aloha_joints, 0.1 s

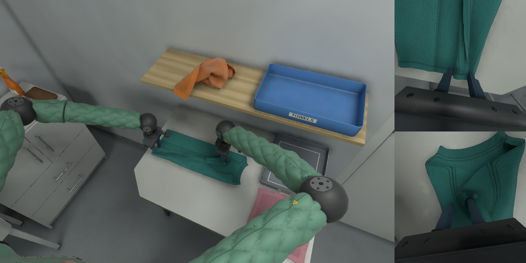R joints 94 48 -118 97 -91 65 -32, 798 -313 35, 0 0 -100, -99 17 0, 35. L joints 89 29 -111 98 85 -69 -29, 764 47 32, 0 0 -100, -99 16 0, 35. Torso joints 684. Base. Camera 170 -420 1072, 57 22 -79, 27 -96 -7
[1.547, 0.505, -1.929, 1.710, 1.485, -1.204, -0.508, 0.32, 1.645, 0.838, -2.062, 1.690, -1.585, 1.126, -0.559, 0.32, 0.684, 0.000, 0.000, 0.000]

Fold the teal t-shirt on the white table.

[1.573, 0.516, -1.906, 1.741, 1.490, -1.224, -0.456, 0.32, 1.670, 0.851, -2.047, 1.704, -1.575, 1.153, -0.537, 0.32, 0.684, 0.000, 0.000, 0.000]
